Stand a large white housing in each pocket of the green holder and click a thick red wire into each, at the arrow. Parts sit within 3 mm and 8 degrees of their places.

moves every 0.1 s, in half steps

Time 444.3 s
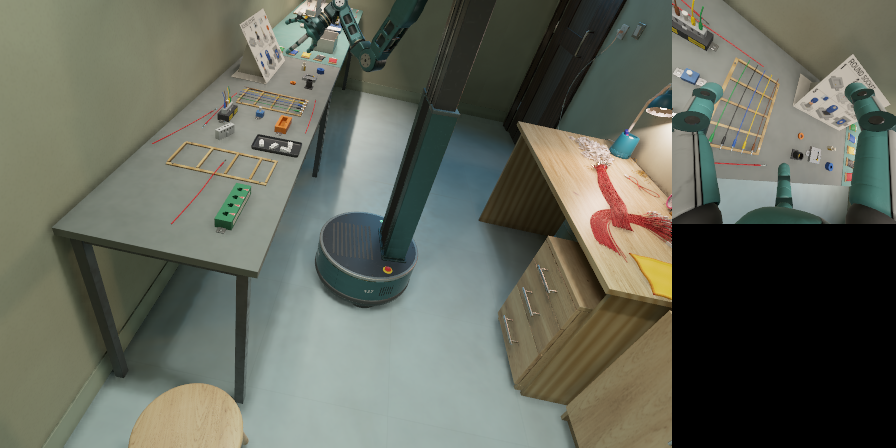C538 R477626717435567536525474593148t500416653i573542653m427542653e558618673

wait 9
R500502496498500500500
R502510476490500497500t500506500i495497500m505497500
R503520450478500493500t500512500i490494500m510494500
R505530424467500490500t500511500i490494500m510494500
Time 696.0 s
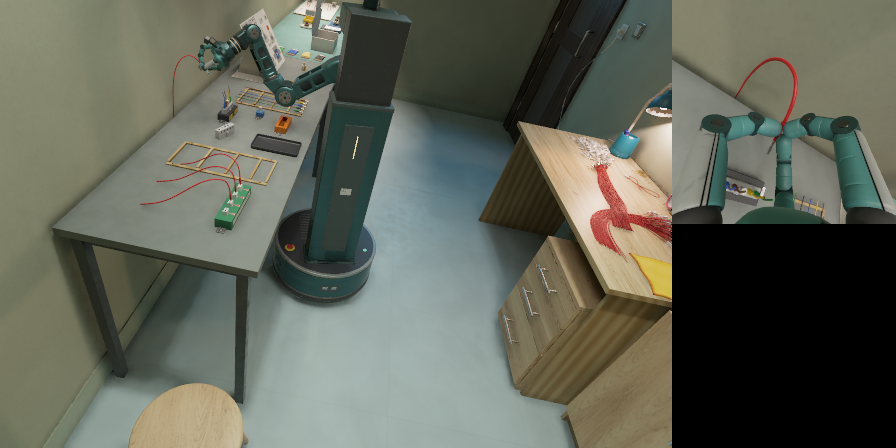C538 R389649663420556518509481598005t500487636i507504636m490506636e476666668

Ri496496496m502501499
R500500500i496496496m502501499
Ri496496496m502501499
Ri496496496m502501499
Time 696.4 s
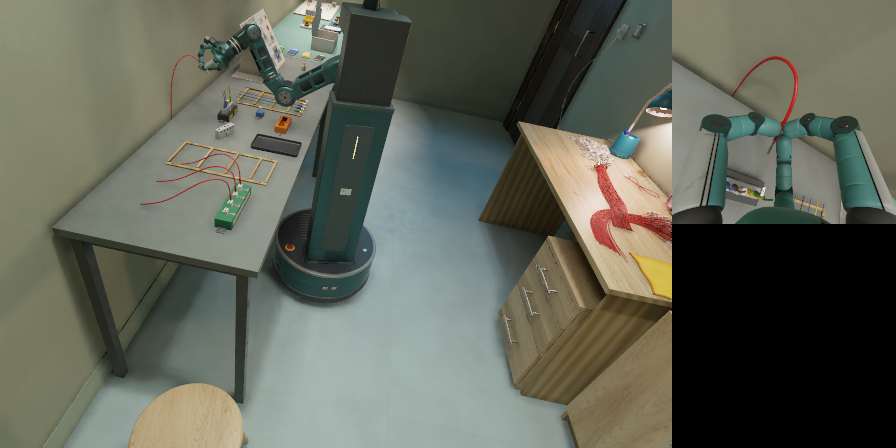C538 R389649663420557518509481598005t500487636i507504636m490506636e475666668

R500500500498500500500i496496496m502501499
R504500502488506493500i496496496m502501499
R506498504475516484500i496496496m502501499
R508498505467520480500i496496496m502501499
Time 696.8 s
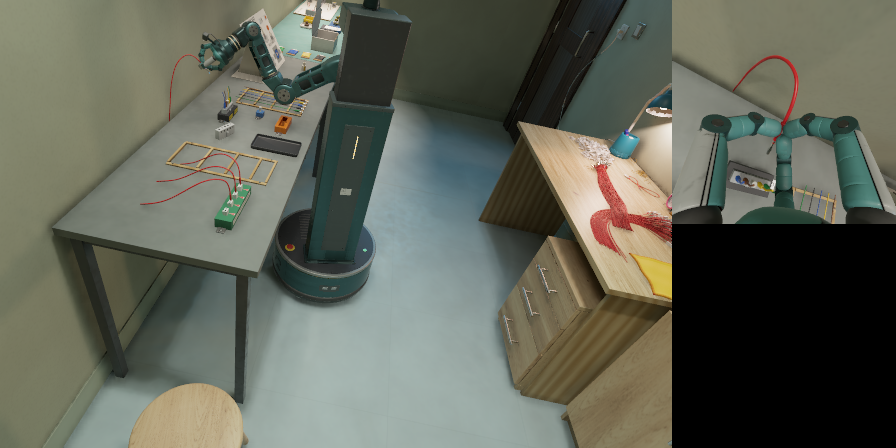C538 R389649663424562517514489599005t500487636i507504636m490506636e474664668

R510500505467520478500i496496495m502501499
R512500503467520478500i496496495m502501499
R512500503467520478500i496496495m502501499
R512498501467518478500i496496496m502501499
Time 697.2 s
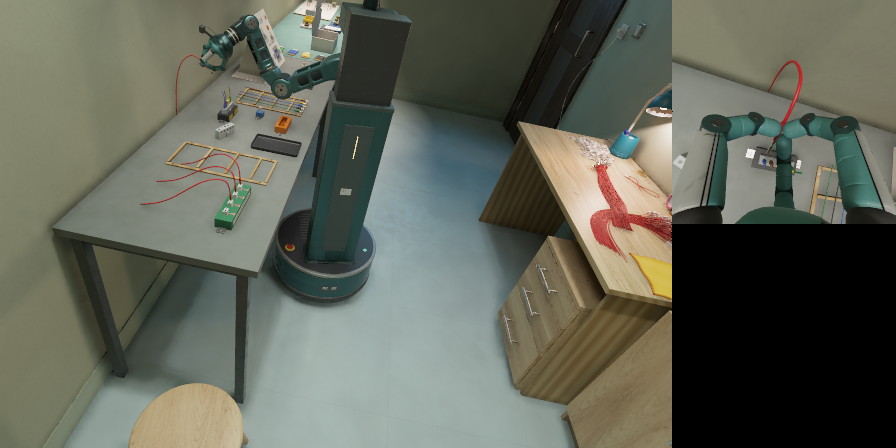C538 R393649663440579509530513594005t500487636i507504636m490506636e471660671

R512498501469518476500i496496496m502501499
R510498501475516480500i496496495m502501499
R508500501481512485500i496496495m502501499
R506498500489506491500i496495495m502501499
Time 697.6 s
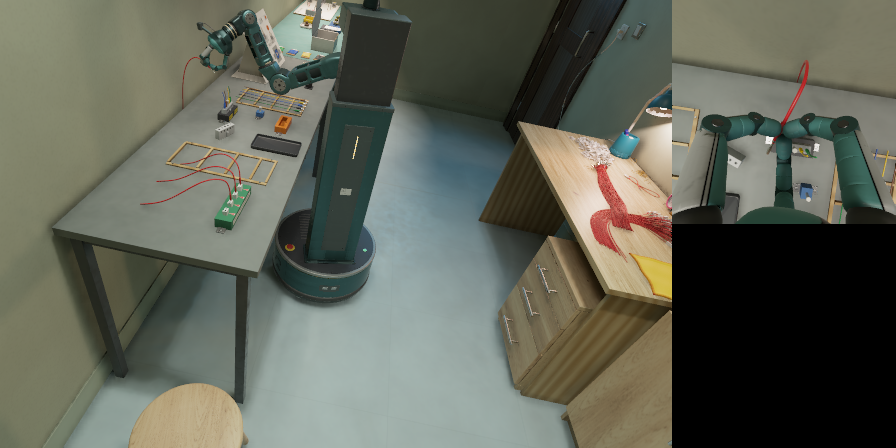C538 R395649663452587500542524587005t500487636i507504636m490506636e469656674

Ri496496495m502501499
Ri496496495m502501499
Ri496496495m502501499
Ri496495495m502501499
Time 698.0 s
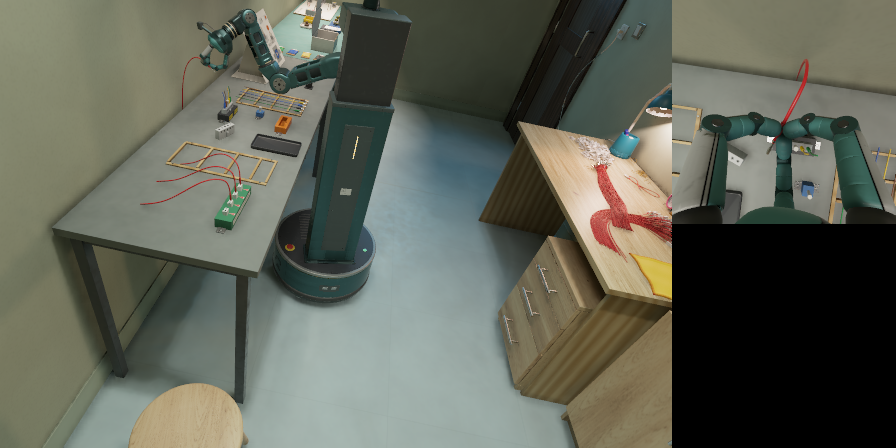C538 R395649663452588499543524587005t500487636i507504636m490506636e469656674

Ri496495495m502501499
Ri496495495m502501499
Ri496495495m502501499
Ri496495495m502501499 B496500505
Ri496495495m502501499 B489500515
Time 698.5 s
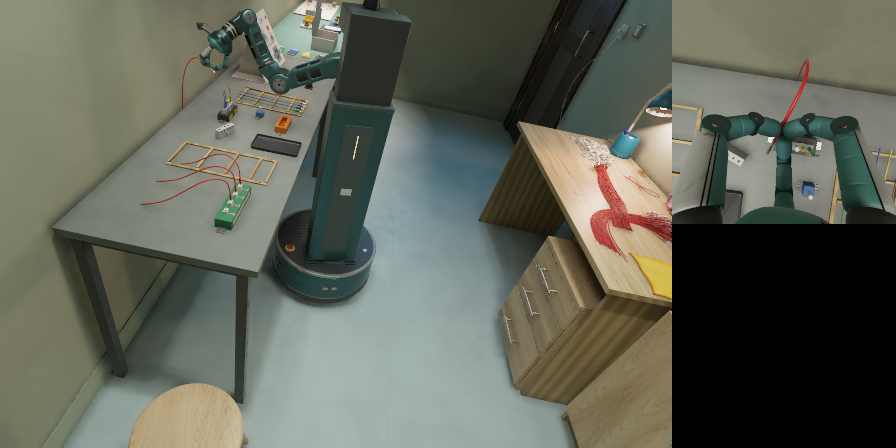C538 R395649661452588499542524588005t500487636i507504636m490506636e469656673

R500500496i496495495m502501499 B480499528
R501500490i496495495m502501499 B471499540
Ri496495495m502501499 B463498549
Ri496495495m502501499 B456498558
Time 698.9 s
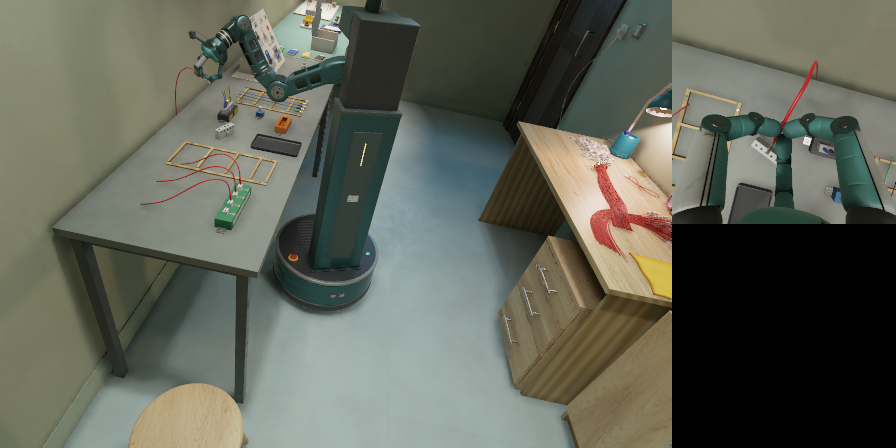C538 R397649628453588493530524592005t500487636i507504636m490506636e468656653

R502498496i496495495m501501499 B450497566
Ri496495495m501501499 B446497572
Ri496495496m502501500 B444496576
R502498498i496496496m502501500 B444496576
